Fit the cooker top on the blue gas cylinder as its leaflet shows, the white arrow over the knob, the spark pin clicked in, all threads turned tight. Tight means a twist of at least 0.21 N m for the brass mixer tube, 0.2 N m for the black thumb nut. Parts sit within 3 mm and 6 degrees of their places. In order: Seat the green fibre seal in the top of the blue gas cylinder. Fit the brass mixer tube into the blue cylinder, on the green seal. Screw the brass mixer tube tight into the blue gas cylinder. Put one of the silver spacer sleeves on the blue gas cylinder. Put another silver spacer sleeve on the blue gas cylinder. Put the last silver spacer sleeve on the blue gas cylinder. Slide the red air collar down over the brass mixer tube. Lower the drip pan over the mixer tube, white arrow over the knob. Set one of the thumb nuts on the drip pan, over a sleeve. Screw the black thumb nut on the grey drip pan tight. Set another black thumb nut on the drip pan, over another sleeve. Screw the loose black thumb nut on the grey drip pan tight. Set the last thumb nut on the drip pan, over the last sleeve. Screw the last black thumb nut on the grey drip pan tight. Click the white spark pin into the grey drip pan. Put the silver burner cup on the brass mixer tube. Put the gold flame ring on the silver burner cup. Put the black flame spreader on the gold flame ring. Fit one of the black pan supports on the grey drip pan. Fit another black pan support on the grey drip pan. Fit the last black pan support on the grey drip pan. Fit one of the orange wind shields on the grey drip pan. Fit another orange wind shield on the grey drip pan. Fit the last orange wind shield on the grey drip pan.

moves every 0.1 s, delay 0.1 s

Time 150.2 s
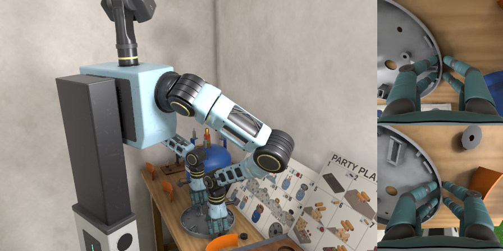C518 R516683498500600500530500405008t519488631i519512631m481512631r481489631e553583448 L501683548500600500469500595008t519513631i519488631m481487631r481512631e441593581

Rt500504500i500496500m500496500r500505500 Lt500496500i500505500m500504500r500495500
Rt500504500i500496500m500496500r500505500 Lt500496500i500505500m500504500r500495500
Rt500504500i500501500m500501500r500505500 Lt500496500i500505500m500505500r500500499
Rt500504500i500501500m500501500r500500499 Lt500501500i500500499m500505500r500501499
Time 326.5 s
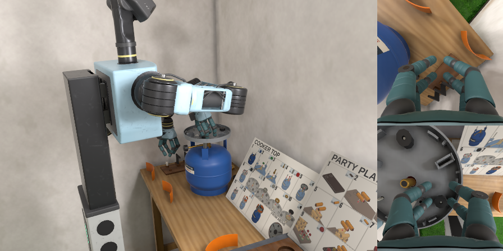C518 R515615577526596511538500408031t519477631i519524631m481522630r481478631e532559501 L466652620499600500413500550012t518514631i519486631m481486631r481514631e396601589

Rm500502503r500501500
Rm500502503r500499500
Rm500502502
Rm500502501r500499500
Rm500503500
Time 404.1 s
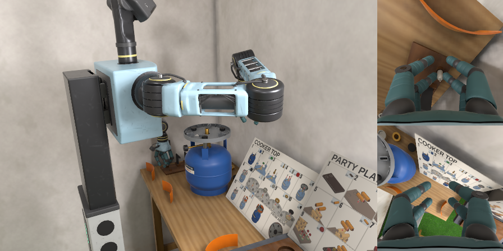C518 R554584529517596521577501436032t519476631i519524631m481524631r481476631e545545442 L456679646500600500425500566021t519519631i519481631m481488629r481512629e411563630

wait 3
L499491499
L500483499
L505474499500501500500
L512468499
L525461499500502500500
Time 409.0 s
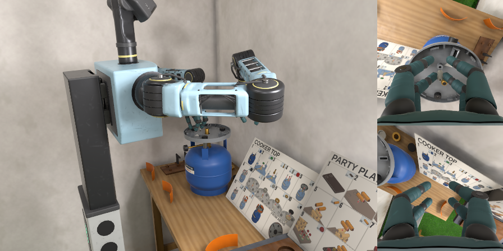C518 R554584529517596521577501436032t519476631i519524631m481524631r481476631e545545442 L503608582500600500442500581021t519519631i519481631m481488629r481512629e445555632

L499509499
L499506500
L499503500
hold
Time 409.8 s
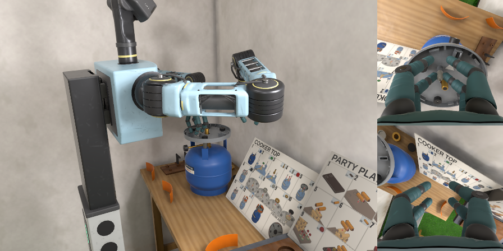C518 R554584529517596521577501436032t519476631i519524631m481524631r481476631e545545442 L503611582500600500442500581021t519519631i519481631m481488629r481512629e445556632

L499506500
L499506500
L499507500
L499507500
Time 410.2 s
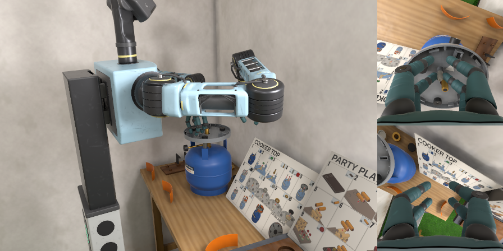C518 R554584529517596521577501436032t519476631i519524631m481524631r481476631e545545442 L503612582500600500442500581021t519519631i519481631m481488629r481512629e444556632

L499508500
hold
hold
L499504499
hold
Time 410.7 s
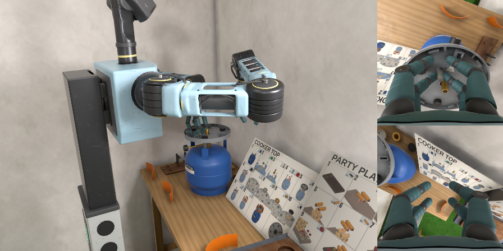C518 R554584529517596521577501436032t519476631i519524631m481524631r481476631e545545442 L503613582500600500442500581021t519519631i519481631m481489629r481512629e444557632

hold
L499502499
L499500499
L499498499
L499497499
L499497499
hold
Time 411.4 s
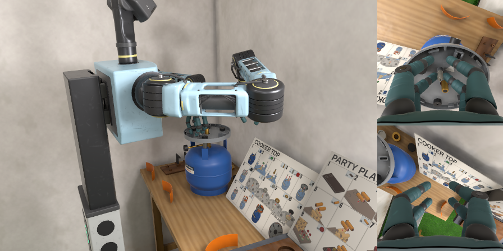C518 R554584529517596521577501436032t519476631i519524631m481524631r481476631e545545442 L503613582500600500442500581021t519519631i519481631m481489629r481512629e444557632

hold
Lm500498499r500502499
Lm500492499r500509499
Lm500493498r500508498
Lm500492498r500509499
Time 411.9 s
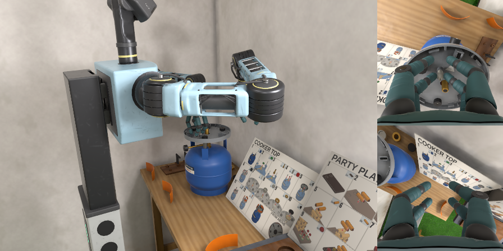C518 R554584529517596521577501436032t519476631i519524631m481524631r481476631e545545442 L503612582500600500442500581021t519519631i519481631m481483628r481518629e445557632

Lm500496501r500502501
Lm500499502r500499502
Lm500502503r500497503
hold
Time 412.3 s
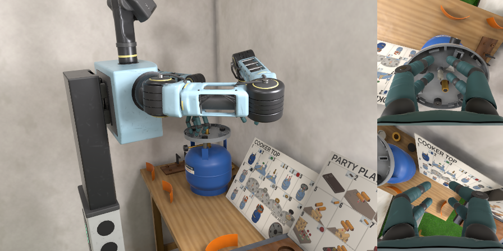C518 R554584529517596521577501436032t519476631i519524631m481524631r481476631e545545442 L503612582500600500442500581021t519519631i519481631m481480629r481520629e445557632

hold
hold
hold
L499492500t500503500i500497500m500497501r500503500
L499483500e503491500
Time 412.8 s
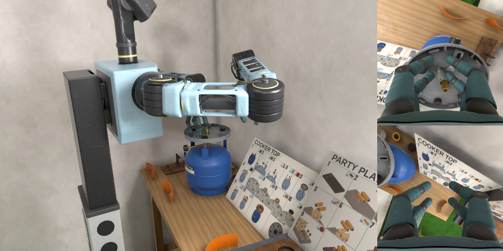C518 R554584529517596521577501436032t519476631i519524631m481524631r481476631e545545442 L503612582500600500442500581022t519519631i519481631m481482631r481519631e445556632

L499473499e503487501
L499466499m500498500
L499455499
R499500499 L499444500
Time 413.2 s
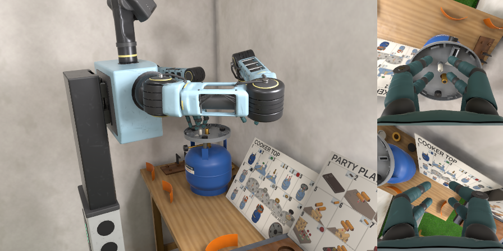C518 R554584529517596521577501436032t519476631i519524631m481524631r481476631e545545442 L503602582500600500442500581027t519522631i519479631m481479631r481522631e445552632

L499434499
L499430499
Re501500501 L499435499e511471497
L499443499e508467496
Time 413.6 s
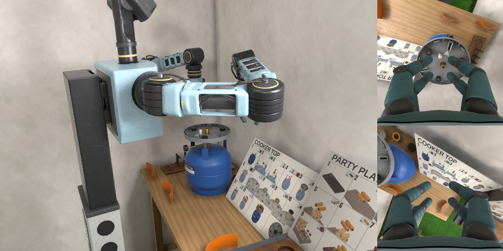C518 R554584529517596521577501436032t519476631i519524631m481524631r481476631e545545442 L503580582500600500442500581027t519522631i519479631m481478631r481522631e448544632

L499457499e503467497
L499469499e501473497
L499482500e500483498
hold
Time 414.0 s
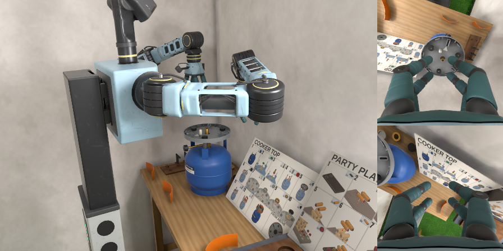C518 R554584529517596521577501436032t519476631i519524631m481524631r481476631e545545442 L503568582500600500442500581027t519522631i519479631m481478631r481522631e448535631

hold
hold
hold
R499501499 L499501499
R499506499e500509501 L498506499e501506499
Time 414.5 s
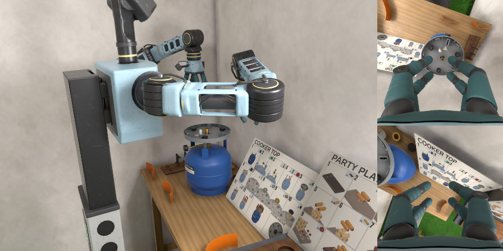C518 R554584529517596521577501436032t519476631i519524631m481524631r481476631e545545442 L503567582500600500442500581027t519522631i519479631m481478631r481522631e448534631

R499514499e500517502 L498514499e501514499
R499523500e500525502 L499523499e501522499
R499530500e500529501 L499530500e501528499
R499533500e500531501 L500533500e501531500
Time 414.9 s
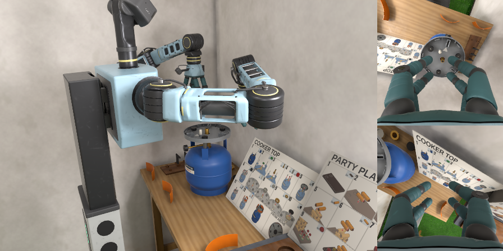C518 R554589529517596521577501436032t519476631i519524631m481524631r481476631e545549442 L503573582500600500442500581027t519522631i519479631m481478631r481522631e448538631

R499529499e500528500 L499529500e501529500
R499525499e500525501 L499525499e501526500
R499523499e500524501 L498523499e501523499
R499524499e500525501 L498524499e501525499
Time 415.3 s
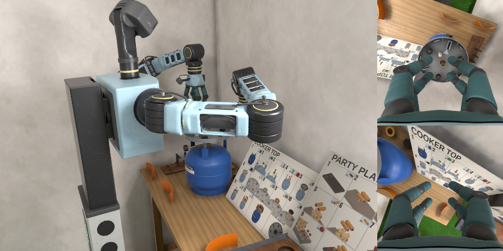C518 R554600529517596521577501436032t519476631i519524631m481524631r481476631e545561442 L503583582500600500442500581027t519522631i519479631m481478631r481522631e448549631

R499526499e500527501 L499526499e501527499
R499528500e500529501 L499528499e502529499
R499527500e500527501 L499527499e502528499
R499525500e500526501 L499526499e501527500
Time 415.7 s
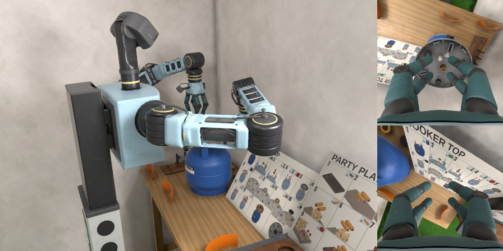C518 R554608529517596521577501436032t519476631i519524631m481524631r481476631e545567442 L503591582500600500442500581027t519522631i519479631m481478631r481522631e448556631

R499523499e500524501 L499523500e501524499
R499517499e501523502 L499518500e502522499
R499510499e501515502 Le501514499
hold
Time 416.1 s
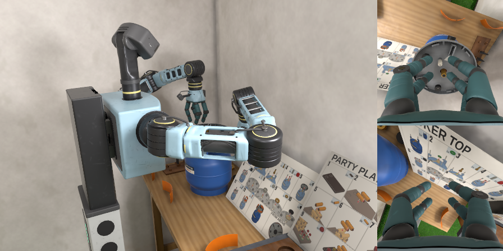C518 R554615529517596521577501436032t519476631i519524631m481524631r481476631e545576442 L503599582500600500442500581027t519522631i519479631m481478631r481522631e448564631

hold
hold
hold
B503500500
B513502500
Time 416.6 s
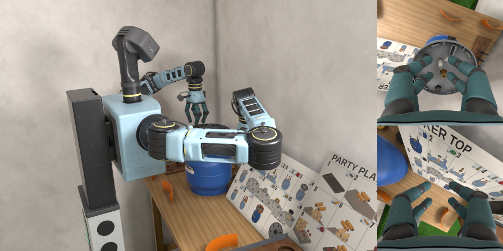C518 R554615529517596521577501436032t519476631i519524631m481524631r481476631e545577442 L503599582500600500442500581027t519522631i519479631m481478631r481522631e448566631

B527503500
B538505500
B544505500
B544506500
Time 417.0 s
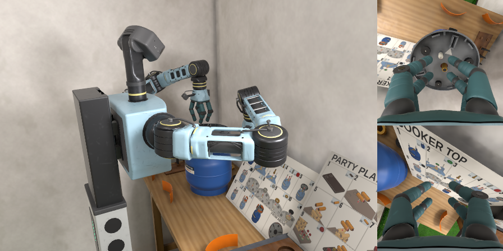C518 R564615535517596521577501436032t519476631i519524631m481524631r481476631e557577450 L512599588500600500442500581027t519522631i519479631m481478631r481522631e460566639

B538504500
R495498498500500499500 B526503500
hold
hold
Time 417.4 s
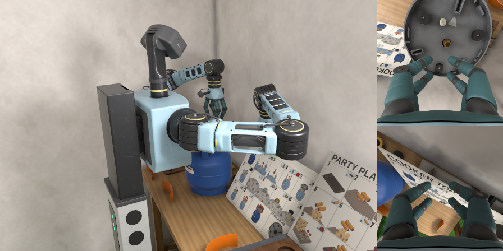C518 R576616543517596521577501436032t519476631i519524631m481524631r481476631e567577456 L525599597499600500442500581027t519522631i519479631m481478631r481522631e470566645

hold
hold
hold
R503502501
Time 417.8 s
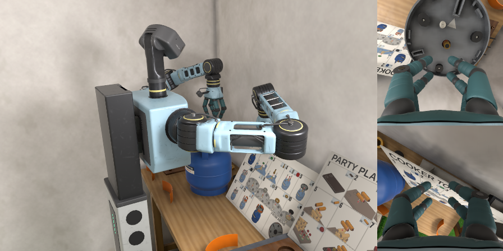C518 R575615542518596521577500436032t519476631i519524631m481524631r481476631e566577456 L523599596500600500442500581027t519522631i519479631m481478631r481522631e469566644

hold
hold
hold
hold
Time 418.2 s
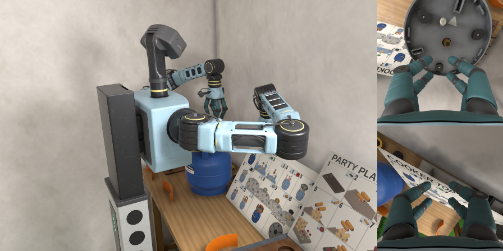C518 R575616542517596521577500436032t519476631i519524631m481524631r481476631e566577456 L524599596500600500442500581027t519522631i519479631m481478631r481522631e469566645

hold
L505504509500497500500t500506500i500494500m500494500r500506500
L511509519500493500500t500513500i500486500m500486500r500513500
L519515533500488500500
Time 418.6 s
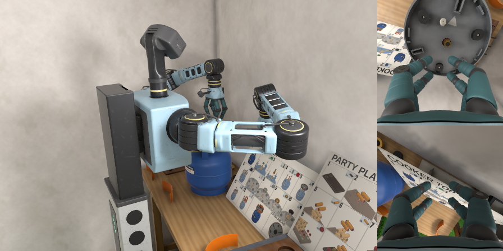C518 R575616542517596521577500436032t519476631i519524631m481524631r481476631e566577456 L525600597500600500441500581033t519525631i519476631m481476631r481524631e469566645

L524520543500485500500t500508500m500491500
L528524554500482499500
L527528562501480499500r500502500
L519530568501478499500
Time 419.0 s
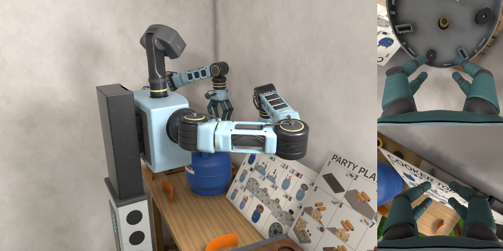C518 R575616542517596521577500436032t519476631i519524631m481524631r481476631e566577456 L533606612499600499428500569053t519535631i519465631m481465631r481534631e466570646

L509532571501478499500
L496533571501478499500e475509506
L485535569502478499500
L480543562502477499500
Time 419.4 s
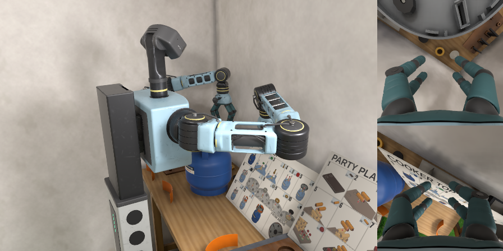C518 R575616542517596521577500436032t519476631i519524631m481524631r481476631e566577456 L536616632499600499415500552054t519535631i519465631m481465631r481535631e461574647

L479552553501477499500
L483563540501477500500
L487571528501478500500
L492574517501478500500
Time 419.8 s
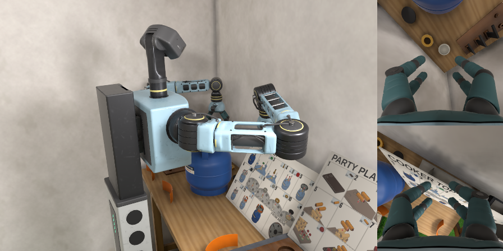C518 R575615542517596521577500436032t519476631i519524631m481524631r481476631e566577456 L529632651500600499404500529054t519535631i519465631m481465631r481535631e452578648

L495573509501479499500
L496565504501481499500e507515498
L498555501501485499500
L499541499501489499500
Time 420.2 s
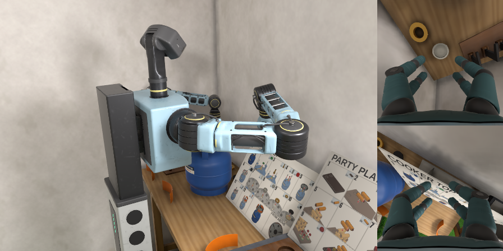C518 R575616542517596521577500436032t519476631i519524631m481524631r481476631e566577456 L527658656500600500400500503054t519535631i519465631m481465631r481535631e453585648

L499529499501492499500
L499516499
hold
L500501499500499500500
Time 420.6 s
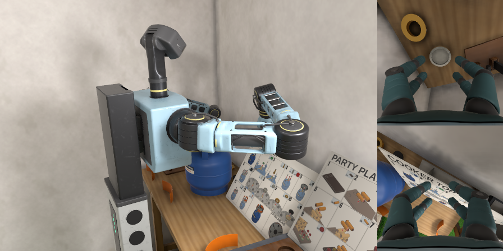C518 R575616542517596521577500436032t519476631i519524631m481524631r481476631e566577456 L526668656500600500400500494054t519535631i519465631m481465631r481535631e454587647

hold
hold
L499499499
hold
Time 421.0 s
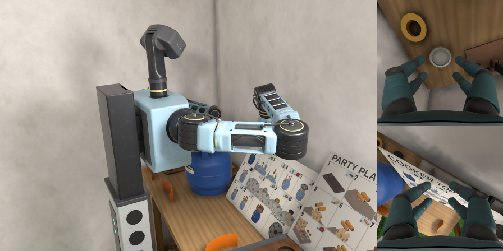C518 R575616542517596521577500436032t519476631i519524631m481524631r481476631e566577456 L527668656500600500400500493054t519535631i519465631m481465631r481535631e455587647

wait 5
L500504499
L499509499
L499515498
L499518499
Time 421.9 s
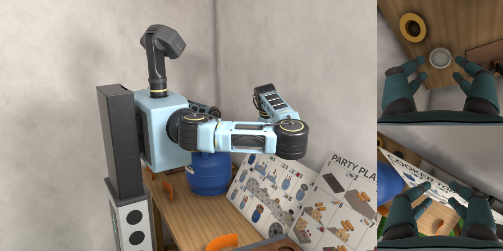C518 R575616542517596521577500436032t519476631i519524631m481524631r481476631e566577456 L526670655500600500400500493054t519535631i519465631m481465631r481535631e455588647

L500520498
L499521499
L499519499
L499515499
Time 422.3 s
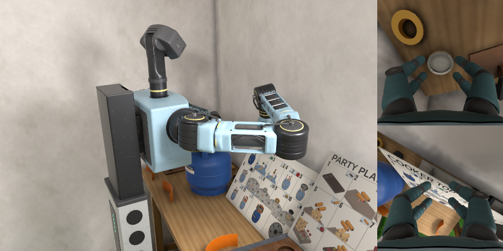C518 R575616542517596521577500436032t519476631i519524631m481524631r481476631e566577456 L526677655500600500400500493054t519535631i519465631m481465631r481535631e457591646

L499511499
L500506499
hold
hold
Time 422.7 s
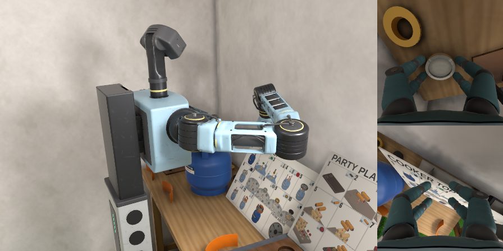C518 R575616542517596521577500436032t519476631i519524631m481524631r481476631e566577456 L527680655500600500400500493054t519535631i519465631m481465631r481535631e458592646

L499500499
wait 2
Lt500495500i500505500m500505500r500495500
hold
Lt500495500i500505500m500505500r500495500
Lt500495500i500505500m500505500r500495500
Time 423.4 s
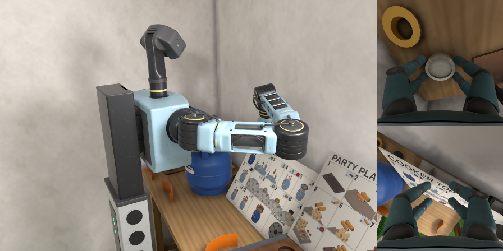C518 R575616542517596521577500436032t519476631i519524631m481524631r481476631e566577456 L526681655500600500400500493047t519531631i519468631m481468631r481531631e458592646

Lt500499500i500505500m500502500r500495500
Lt500498499i500503499m500503499r500497499
Lt500494499i500509498m500510498r500491498
Lt500490498i500515496m500516496r500485496
L500497499t500489498i500517496m500518496r500483496
L499493499
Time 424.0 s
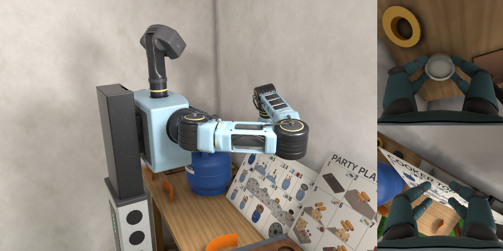C518 R575616542517596521577500436032t519476631i519524631m481524631r481476631e566577456 L526680655500600500400500493041t519528631i519471631m481471631r481528631e458592646

L499486500500501500500r500484496
L499476500500503500500
L500464501500506500500
L501450502500508500500
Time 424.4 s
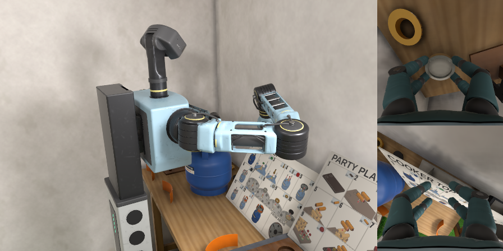C518 R575616542517596521577500436032t519476631i519524631m481524631r481476631e566577456 L526674656500600500400500496040t519528631i519472631m481472631r481528631e456590647

L501439503500510500500
L501429503500512500500e489478504
L501423503500513500500e492477503
L501420503500513500500e495475503
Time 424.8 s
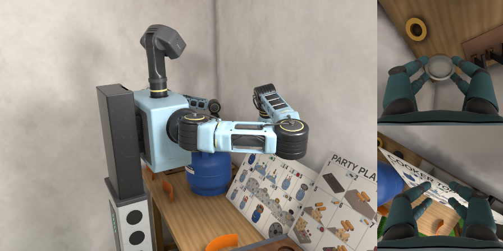C518 R575616542517596521577500436032t519476631i519524631m481524631r481476631e566577456 L527653657501600500400501508040t519528631i519472631m481472631r481528631e452583648

L501419500500513501500
L502419496500513501500
L504421486500513501500
L506425475499513500500
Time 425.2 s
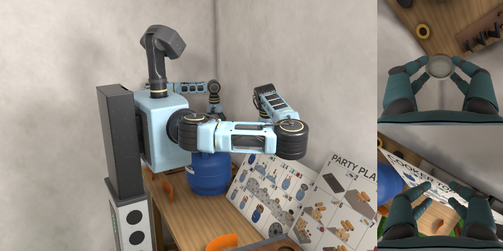C518 R575616542517596521577500436032t519476631i519524631m481524631r481476631e566578456 L528627656501600500403500523040t519528631i519472631m481472631r481528631e451576648

L509436459500513500500
L511450444500514501500
L509465432500514501500
L504476425500514501500e522490496
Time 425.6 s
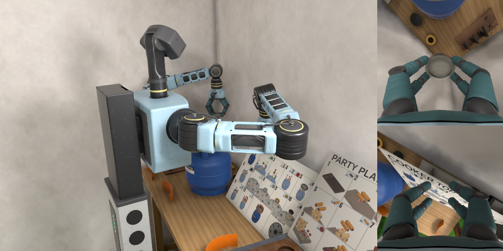C518 R575616542517596521577500436032t519476631i519524631m481524631r481476631e566578456 L531609641500600501407500538040t519528631i519472631m481472631r481528631e457572648

L494481423499513500500e517490496
L482484423499513500500
L471485427499513500500
L463486433499513501500
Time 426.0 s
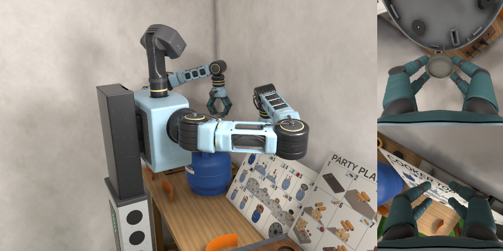C518 R575616542517596521577500436032t519476631i519524631m481524631r481476631e566577456 L530603619501600501413500549040t519528631i519472631m481472631r481528631e461569647

L461488441499512501500
L463491450499510501500
L470496461499508501500
L478502473499506501500
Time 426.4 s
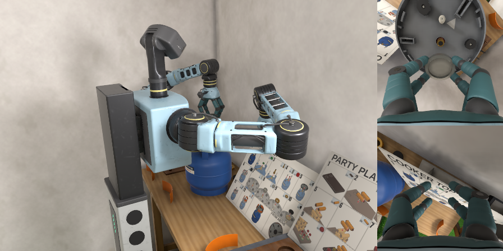C518 R575616542517596521577500436032t519476631i519524631m481524631r481476631e566577456 L517600599501600501421500561040t519528631i519472631m481472631r481528631e462567647

L487505483
L493504491
hold
hold
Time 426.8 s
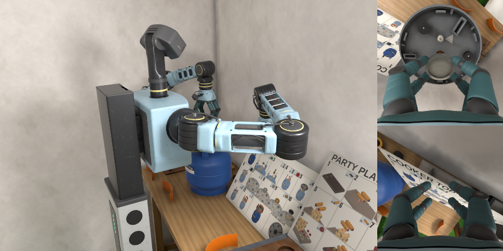C518 R575616542517596521577500436032t519476631i519524631m481524631r481476631e566577456 L514601595500600500423500563040t519528631i519472631m481472631r481528631e463567647

hold
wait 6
L499504499
L499508499
L498512499
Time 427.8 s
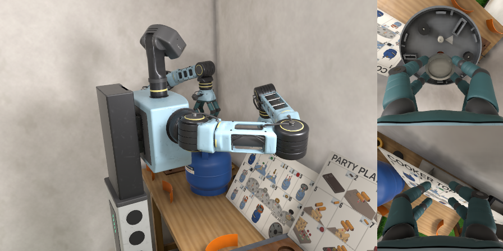C518 R575616542517596521577500436032t519476631i519524631m481524631r481476631e566577456 L514601594500600500423500563040t519528631i519472631m481472631r481528631e463567647

L498512499
L498510499e497501501
L499508499
L499507500
